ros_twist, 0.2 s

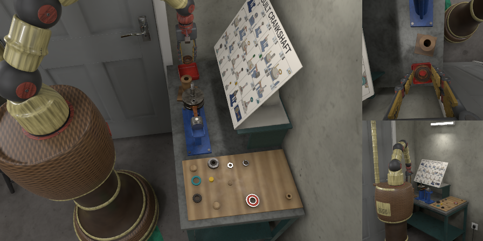R 670 243 175, -2 -2 -100, -96 29 1, 50. Base. Camera 302 -709 1096, 17 55 -82, 92 -39 -7

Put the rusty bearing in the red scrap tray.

twist: {linear: {x: 0.048, y: 0.140, z: -0.194}, angular: {x: 0.00, y: 0.00, z: 0.00}}
gripper: {position: 0.044}
cmd_vel: {linear: {x: 0.000, y: 0.000}, angular: {z: 0.00}}
